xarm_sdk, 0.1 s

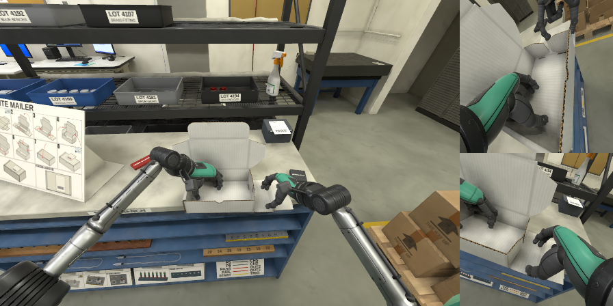R 453 -189 234, 19 40 -90, 98 -14 14, 53, tips 15 13 124, 24 81 125, 7 81 125, -10 40 66, -21 39 60. L 514 3 217, 1 0 -100, -48 88 0, 62, tips 15 -7 125, 24 -86 125, 6 -82 124, -10 -40 62, -21 -39 56. Base. Head -8 36. Camera 108 -12 710, 77 -11 -63, -14 -99 1
right.set_servo_cartesian([453.4, -189.0, 233.8, 171.0, -24.6, 85.7])
right.set_gripper_position(468)
right.move_thumb(15.3, 12.9, 124.3)
right.move_index(23.8, 80.6, 125.3)
right.move_middle(6.5, 80.8, 125.1)
right.move_ring(-9.8, 40.0, 65.9)
right.move_little(-21.4, 39.0, 59.6)
left.set_servo_cartesian([513.8, 2.7, 217.0, -179.9, 0.4, -151.2])
left.set_gripper_position(550)
left.move_thumb(14.9, -7.1, 124.5)
left.move_index(23.8, -86.1, 125.3)
left.move_middle(6.2, -82.3, 124.3)
left.move_ring(-9.7, -40.4, 62.1)
left.move_little(-20.8, -39.2, 56.4)
base.move(0.0, 0.0, 0.0)
head.move(-8.1, 36.0)

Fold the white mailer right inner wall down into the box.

right.set_servo_cartesian([401.2, -209.1, 232.9, 172.0, -28.2, 82.8])
right.set_gripper_position(472)
right.move_thumb(15.1, 12.6, 124.3)
right.move_index(23.8, 81.2, 125.3)
right.move_middle(6.0, 81.8, 125.1)
right.move_ring(-9.9, 40.1, 66.3)
right.move_little(-21.5, 39.0, 59.8)
left.set_servo_cartesian([512.8, 4.1, 204.7, -180.1, 0.2, -151.3])
left.set_gripper_position(417)
left.move_thumb(14.9, -13.1, 124.5)
left.move_index(23.8, -85.1, 125.3)
left.move_middle(6.1, -85.3, 125.3)
left.move_ring(-9.7, -40.4, 59.1)
left.move_little(-20.8, -39.2, 54.4)
base.move(0.0, -0.1, 0.0)
